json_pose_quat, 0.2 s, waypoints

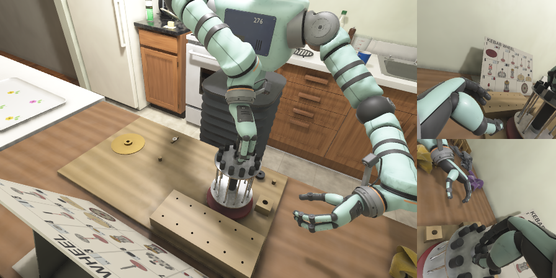R 524 189 192, 4 -1 -100, 81 58 3, 20, tips 12 21 105, 18 54 106, 3 55 105. L 543 353 132, -2 -90 -43, -100 2 1, 40, tips 13 -13 105, 18 -66 105, 3 -66 105. Base. Camera 914 287 541, -71 -34 -62, -48 87 7
{"right": {"position": [0.524, 0.189, 0.192], "rotation": [0.022, 0.459, 0.888, 0.004], "gripper": 0.020, "thumb": [0.012, 0.021, 0.105], "index": [0.018, 0.054, 0.106], "middle": [0.003, 0.055, 0.105]}, "left": {"position": [0.543, 0.353, 0.132], "rotation": [0.383, 0.594, -0.602, 0.370], "gripper": 0.040, "thumb": [0.013, -0.013, 0.105], "index": [0.018, -0.066, 0.105], "middle": [0.003, -0.066, 0.105]}, "base": [0.000, 0.000, 0.000]}

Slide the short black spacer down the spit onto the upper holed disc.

{"right": {"position": [0.524, 0.189, 0.214], "rotation": [0.022, 0.459, 0.888, 0.009], "gripper": 0.034, "thumb": [0.012, 0.017, 0.105], "index": [0.018, 0.062, 0.106], "middle": [0.003, 0.063, 0.106]}, "left": {"rotation": [0.383, 0.594, -0.603, 0.371], "index": [0.018, -0.066, 0.106], "middle": [0.003, -0.065, 0.105]}}
